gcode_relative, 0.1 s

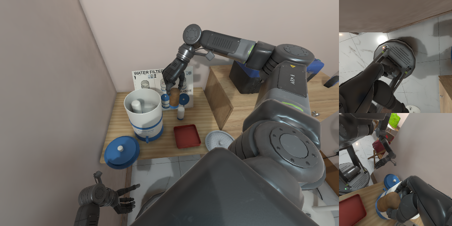R 382 -352 356, 0 -1 -100, 0 100 -1, 27, tips 15 16 124, 15 73 125, 6 45 63, -10 43 56, -22 41 51. L 240 18 -18, -26 -83 -50, 12 -54 83, 96, tips 15 12 123, 21 -106 124, 4 -106 125, -13 -107 122, -28 -104 102. Base. Head -39 50. Camera 50 -52 734, 50 -41 -76, -63 -77 0

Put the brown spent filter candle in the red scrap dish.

T1 G91 G1 X-9.3 Y-6.3 Z-20.3 A0.1 B0.1 C-4.4 S12.0
